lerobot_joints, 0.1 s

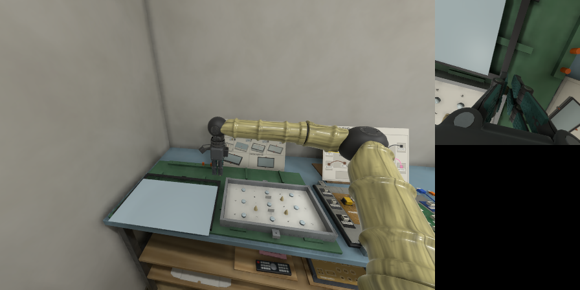R joints 107 38 81 105 -77 -88 -8, 717 -92 99, 1 0 -100, 96 -28 1, 11. Torso joints 486. Base. Head -8 27. Camera 141 -13 544, 88 -12 -46, -13 -99 0
{"j1.pos": 107.0, "j2.pos": 38.2, "j3.pos": 81.4, "j4.pos": 105.1, "j5.pos": -77.3, "j6.pos": -88.2, "j7.pos": -8.2, "grip.pos": 10, "t1.pos": 485.8, "forward.pos": 0.0, "left.pos": 0.0, "turn_left.pos": 0.0, "pan.pos": -7.7, "tilt.pos": 27.3}

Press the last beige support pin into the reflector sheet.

{"j1.pos": 107.9, "j2.pos": 43.9, "j3.pos": 81.2, "j4.pos": 110.7, "j5.pos": -76.9, "j6.pos": -89.1, "j7.pos": -8.2, "grip.pos": 5, "t1.pos": 485.4, "forward.pos": 0.1, "left.pos": 0.0, "turn_left.pos": 0.0, "pan.pos": -7.7, "tilt.pos": 27.4}
